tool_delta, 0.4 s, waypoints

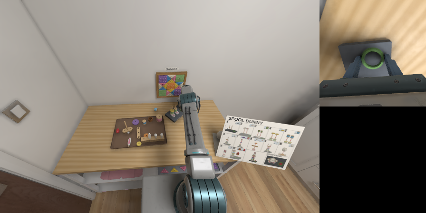R 216 765 754, 0 100 0, 68 0 -74, 55. Base. Camera 1562, 0 70 72, 100 0 0

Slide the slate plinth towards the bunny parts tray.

R497509500500500511490 B500500500
